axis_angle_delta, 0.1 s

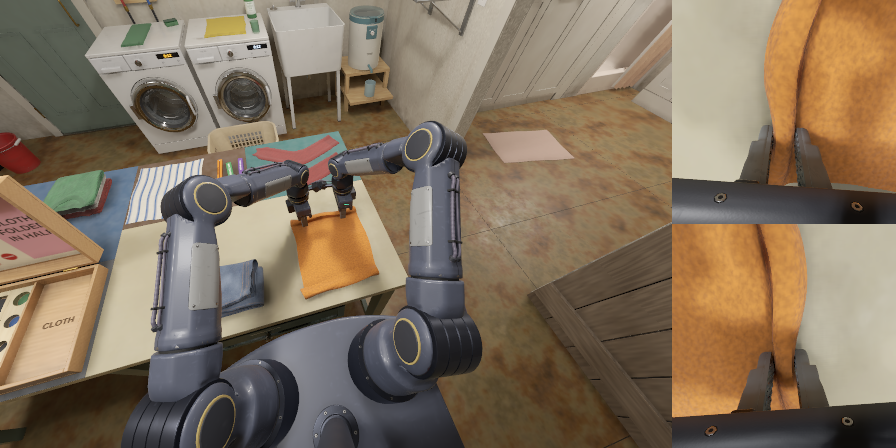R 557 -193 835, -5 1 -100, 100 -7 -5, 19. L 560 -49 834, -5 -1 -100, -100 -7 5, 19. Base. Head -16 56. Camera 41 -21 1556, 54 -16 -83, -28 -96 0

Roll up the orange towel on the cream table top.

right position: 0.1 0.0 -0.3; rotation: -0.20 -0.98 -0.01 0.5; gripper: 1.6
left position: 0.0 0.1 -0.3; rotation: -0.59 -0.81 0.03 0.3; gripper: 1.8
base: 0.0 0.0 0.0
